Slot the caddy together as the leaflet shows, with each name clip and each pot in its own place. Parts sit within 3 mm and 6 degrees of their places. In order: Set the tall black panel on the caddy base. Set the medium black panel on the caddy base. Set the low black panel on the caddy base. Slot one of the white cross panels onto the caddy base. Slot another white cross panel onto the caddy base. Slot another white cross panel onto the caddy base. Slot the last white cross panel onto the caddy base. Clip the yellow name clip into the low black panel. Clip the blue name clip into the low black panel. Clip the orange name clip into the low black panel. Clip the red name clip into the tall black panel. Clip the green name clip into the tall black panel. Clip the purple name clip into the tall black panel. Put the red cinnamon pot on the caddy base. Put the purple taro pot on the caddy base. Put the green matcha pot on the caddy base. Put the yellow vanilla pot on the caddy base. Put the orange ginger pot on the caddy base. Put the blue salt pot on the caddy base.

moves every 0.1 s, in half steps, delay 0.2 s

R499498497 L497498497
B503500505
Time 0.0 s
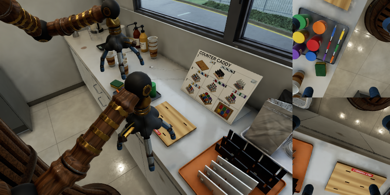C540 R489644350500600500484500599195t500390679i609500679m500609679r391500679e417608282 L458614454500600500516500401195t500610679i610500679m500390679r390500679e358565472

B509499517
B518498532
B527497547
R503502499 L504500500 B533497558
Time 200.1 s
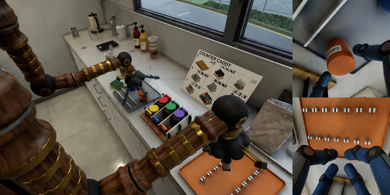C540 R559646333520597515404516523025t500477679i522500678m500522678r477500678e454610285 L478676470523596515447500585068t500544679i644500660m500456679r354500658e369608411

L500496497
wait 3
Lt500495500i502500498m500505500
hold
Lt500495500m500505500
Lt500495500m500505500
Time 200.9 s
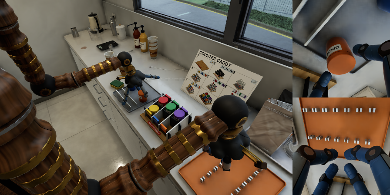C540 R559646333520597515404516523025t500477679i522500678m500522678r477500678e454610285 L478675469523596515447500585063t500541679i644500660m500458679r354500658e369608411

Lt500495500m500505500
Lt500500499m500505500
Lt500497499m500503499
Lt500494498i499500500m500507497r504500504
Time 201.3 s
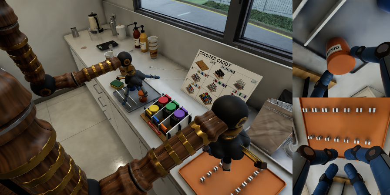C540 R559646333520597515404516523025t500477679i522500678m500522678r477500678e454610285 L478675470523596515447500584055t500537680i643500660m500463679r354500658e369608411

L499490499i496500503m500506497r507500506
L499474499t500493498i495500504m500507497r508500506
L502452493t500494498i497500502r508500506
L506430480t500495498i499500501r508500506e507502502
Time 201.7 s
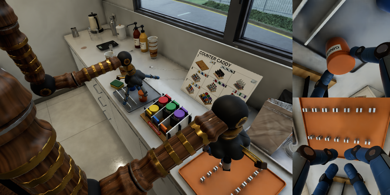C540 R560646333520597515404516523025t500477679i522500678m500522678r477500678e454610285 L478674469523596515447500585054t500537679i637500665m500463679r359500662e369608411

L516422461r508500505
L528424442i502500499r508500505
L537430425
L540440417r506500503
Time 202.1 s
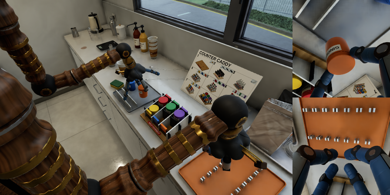C540 R559646333520597515404516523025t500477679i522500678m500522678r477500678e454611285 L481659464524596515447500584054t500536679i633500668m500463679r369500669e370608411

L545452410
L545460407
L546466406
L546472406
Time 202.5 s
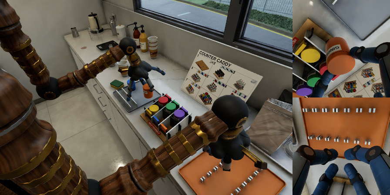C540 R560646333520597515404516523025t500477679i522500678m500522678r477500678e454611285 L491647445524596515446500584054t500536679i634500668m500463679r376500672e378610406

L547478403i499500501
L547486403
L547492403
L547500403
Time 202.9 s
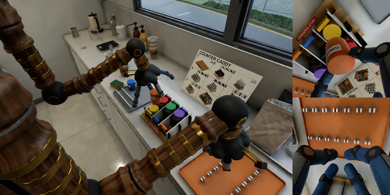C540 R560646333520597515404516523025t500477679i522500678m500522678r477500678e454611285 L502642425523596515446500584054t500536679i634500668m500463679r376500673e388610398

L544510408
L539522418
L528530439
L514532465
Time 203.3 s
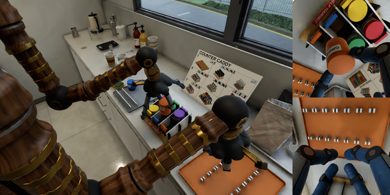C540 R560646333520597515404516523025t500477679i522500678m500522678r477500678e454611285 L512643404523596515446500584054t500536679i632500669m500463679r376500673e397610388

L503526486
hold
hold
L496498501
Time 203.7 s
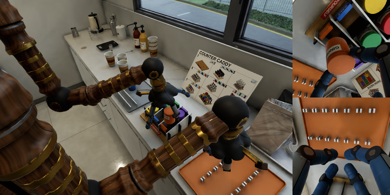C540 R560646333520597515404516523025t500477679i522500678m500522678r477500678e454611285 L516650397523596515446499584054t500536679i632500669m500463679r376500673e399610385

hold
hold
hold
L497498503
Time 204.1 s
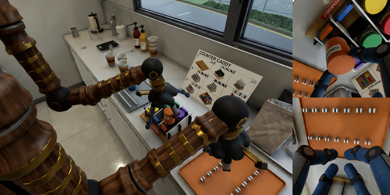C540 R560646333520597515404516523025t500477679i522500678m500522678r477500678e454611285 L516650397523596515447500584054t500536679i632500669m500463679r376500673e399610385

hold
L496498501
hold
hold
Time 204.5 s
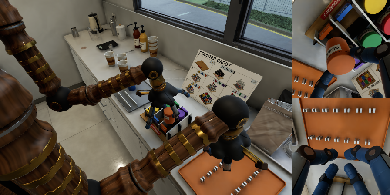C540 R560646333520597515404516523025t500477679i522500678m500522678r477500678e454611285 L516650397523596515447500584054t500536679i632500669m500463679r376500673e399610385

L497510503499500501500
L497524503
L497536503499502501500
L496546501
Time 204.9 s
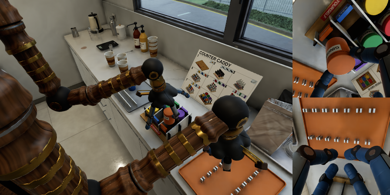C540 R560646333520597515404516523025t500477679i522500678m500522678r477500678e454611285 L516652397522596514446500584054t500536679i632500669m500463679r376500673e399610386

L497556500
L496560498
L494550500
L494536500
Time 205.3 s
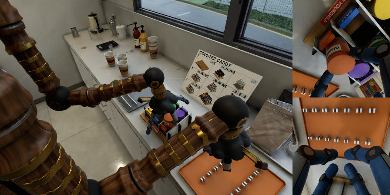C540 R560646333520597515404516523025t500477679i522500678m500522678r477500678e454611285 L516663397522597514447500585054t500536679i632500669m500463679r376500673e397610387

L496518501
hold
hold
hold
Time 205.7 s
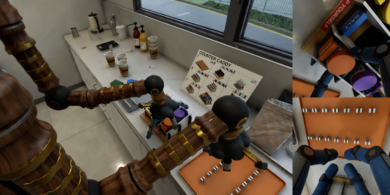C540 R560646333520597515404516523025t500477679i522500678m500522678r477500678e454611285 L516670397522597514447500585054t500536679i632500669m500463679r376500673e396610388

Lt500496499i501500499m499506498
Lt500499499m500502499
L497498500t500501500i501500500m500499500
Lt500501500i502500499
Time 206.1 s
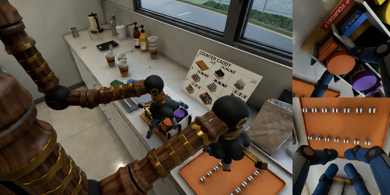C540 R560646333520597515404516523025t500477679i522500678m500522678r477500678e454611285 L516670397522597514447500585054t500537679i631500670m500463679r376500673e396610388

Lt500502500m500498500
Lt500505500i505500496m500496500r494500497
Lt500504500i509500493r488500492
Li510500492r483500489
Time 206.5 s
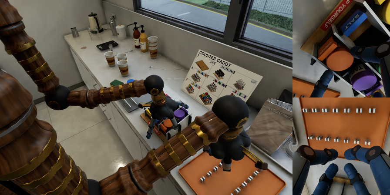C540 R560646333520597515404516523025t500477679i522500678m500522678r477500678e454611285 L515670397522597514447500585059t500540679i632500669m500461679r375500672e396610388

L497496500i509500492r485500490
L497482500i506500495r490500492
L495468507i504500496
L480470535500502500500i503500498r497500497
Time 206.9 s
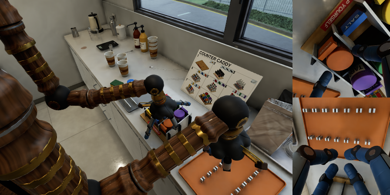C540 R560646333520597515404516523025t500477679i522500678m500522678r477500678e454611285 L515669397522597514447500585064t500542679i642500661m500458679r357500660e396610388

L460478566500506500500
L450486587500508500500r495500496e455502555
L445494597500508500500r495500496e452498560
L442496605501510499500
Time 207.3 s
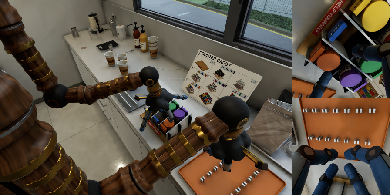C540 R560646333520597516404516523025t500477679i522500678m500522678r477500678e454611285 L510663407523596513450500586064t500542679i646500657m500458679r358500661e392610392

L442500605499510499500r499500499
L446502598499508499500r499500499
L445502597500508500500r498500498
L446502595500508500500e457490539
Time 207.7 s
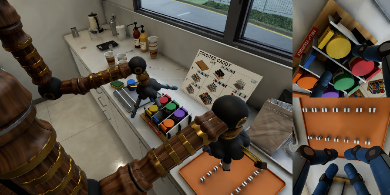C540 R559646333520597515404516523025t500477679i522500678m500522678r477500678e454610285 L498663428524596511456500590064t500542679i646500658m500458679r356500659e380610405

L446504595501508499500
L445506597501510499500
L445504597500508500500
L445504594500508500500e472488529
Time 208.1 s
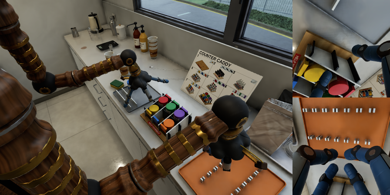C540 R560646333520597515404516523025t500477679i522500678m500522678r477500678e454610285 L487664450525596510463500593064t500542679i646500658m500458679r356500659e370607414

L445504594501508499500
L446506595501508499500
L446506595500508500500
L445506594500508500500
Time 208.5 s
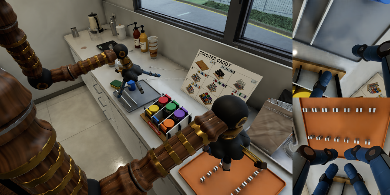C540 R559646333520597515404516523025t500477679i522500678m500522678r477500678e454610285 L475666471526596508469500595064t500542679i646500658m500458679r356500659e362604421

L448506591501508499500
L450504587501508499500
L457504577501508499500
L466502558
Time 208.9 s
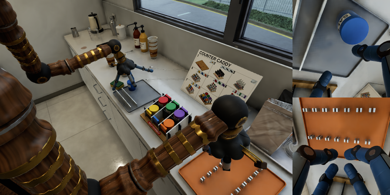C540 R559646333520597515404516523025t500477679i522500678m500522678r477500678e454610285 L463667492527596506476501597064t500542679i646500658m500458679r356500659e358601428

L477500537501502499500
L489498515
L496498501503500500500
hold
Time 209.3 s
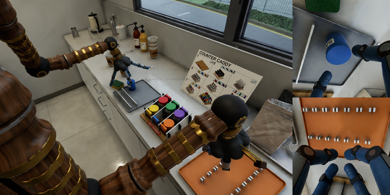C540 R559646333520597515404516523025t500477679i522500678m500522678r477500678e454610285 L456668504527596505479501598064t500542679i646500658m500458679r356500659e355596436

hold
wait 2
L500498497
L500498494
hold
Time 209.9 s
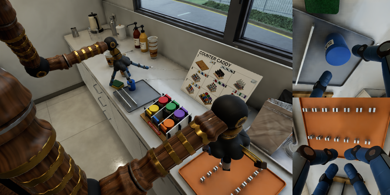C540 R559646333520597515404516523025t500477679i522500678m500522678r477500678e454610285 L456668504527596506479500598064t500542679i646500658m500458679r356500659e354596436

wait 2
Lt500502500m500498500
L499502499500498500500
L499516499
L500530497
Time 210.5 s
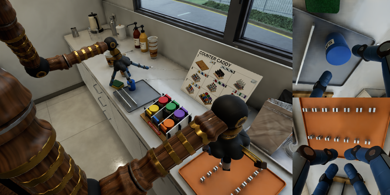C540 R559646333520597515404516523025t500477679i522500678m500522678r477500678e454610285 L457668504527596506479500598065t500542679i646500658m500458679r356500659e354597436

L499530496e512506492
L499522496
L499510499
hold
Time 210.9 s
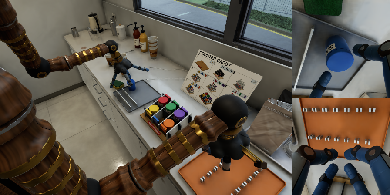C540 R559646333520597515404516523025t500477679i522500678m500522678r477500678e454610285 L457674504527596506478500598068t500544679i646500658m500456679r356500659e356597435

hold
hold
L499498496t500494500m500506500r498500498
hold
Lt500494500m500506500
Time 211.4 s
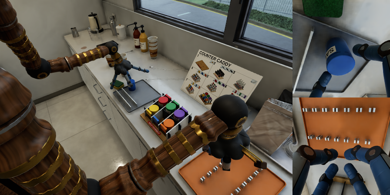C540 R559646333520597515404516523025t500477679i522500678m500522678r477500678e454610285 L456675504527596506478500598068t500544679i646500658m500456679r356500659e356598434

Lt500494500m500506500
Lt500494500m500506500
Lt500497498m500504498r498500498
Lt500495497i496500503m500508496r501500500
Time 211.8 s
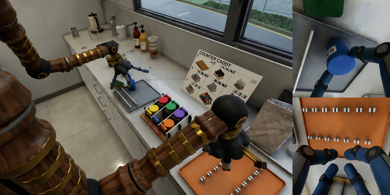C540 R559646333520597515404516523025t500477679i522500678m500522678r477500678e454610285 L456675504527596506478500598054t500536680i646500658m500462680r357500660e356598434

Li493500506r504500503
L500490497t500493498i492500506m500509497r505500504
L500474497i492500506r503500503
L505458487i492500506r501500501
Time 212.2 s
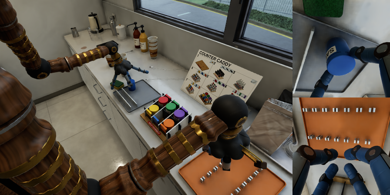C540 R559646333520597515404516523025t500477679i522500678m500522678r477500678e454610285 L456675503527596506478500598053t500536679i641500662m500463679r363500665e356598434

L514444468t500494498i492500505
L525440447i492500505r501500501
L535444432i493500505e513512482
L543450420i494500504e521516478
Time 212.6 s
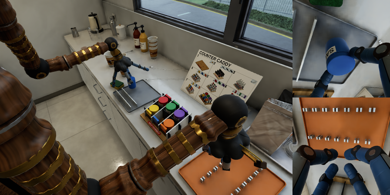C540 R559646333520597515404516523025t500477679i522500678m500522678r477500678e454610285 L459666499527596507478500598053t500536679i631500669m500463679r365500667e355597434

L546456414e522514480
L545462413i498500501e523514481
L545466410
L545468410
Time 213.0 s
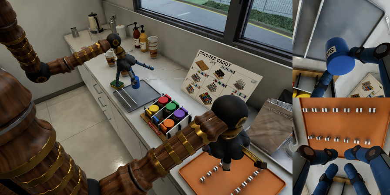C540 R559646333520597515404516523025t500477679i522500678m500522678r477500678e454610285 L469656482527596507478499598053t500536679i625500673m500463679r366500668e357600429

L546470411
L546474411
L546476409
L546478409
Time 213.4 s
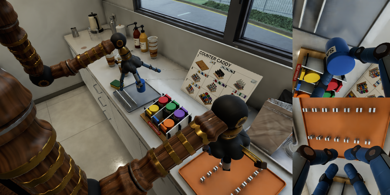C540 R559646333520597515404516523025t500477679i522500678m500522678r477500678e454611285 L479649463527596507478499598053t500536679i625500673m500463679r366500668e363603425

L546482409
L546484409
L546486409
L546490409e553512451
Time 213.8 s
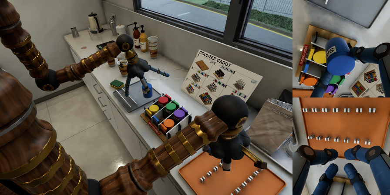C540 R560646333520597515404516523025t500477679i522500678m500522678r477500678e454611285 L490645443527596507478500598053t500536679i625500673m500463679r366500668e371606419

L546496409499502501500e552510447
L543504414e548510437
L539514421e538510435
L529522440e525506456
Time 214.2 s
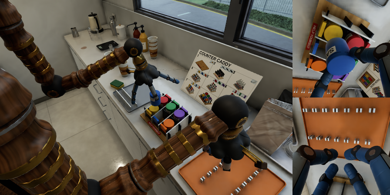C540 R560646333520597515404516523025t500477679i522500678m500522678r477500678e454610285 L502644421526596506479500598053t500536679i625500673m500463679r366500668e385610405

L516526467e509502483
L503520486e500500497
L497508497e497500500
Le499500499
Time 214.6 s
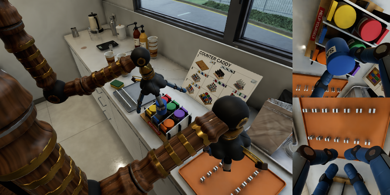C540 R560646333520597516404516523025t500477679i522500678m500522678r477500678e454611285 L507649412526596506479500598053t500536679i625500673m500463679r366500668e388610400

hold
hold
L499498499
hold
